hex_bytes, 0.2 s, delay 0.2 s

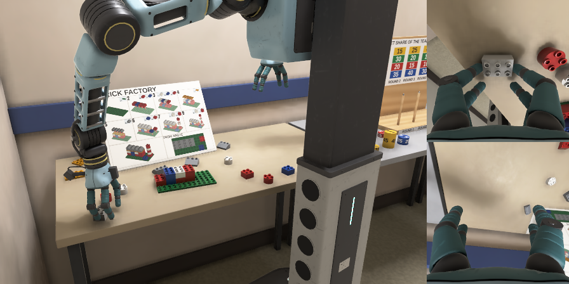R 221 253 1306, 0 100 0, -84 0 -55, 112, tips 19 -66 131, 19 66 131, -19 66 131, -19 -66 131. L -298 487 796, 9 100 0, 2 0 100, 46, tips 18 31 131, 19 -32 131, -19 -30 131, -19 31 131. Base. Camera 510, -1 35 94, 100 2 0

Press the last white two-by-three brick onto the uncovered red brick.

8008008008008008000008008008008008008008008008008008008007F97FF7B5800800800BDD8007EA8098008157FE8008148048007EB804800800800
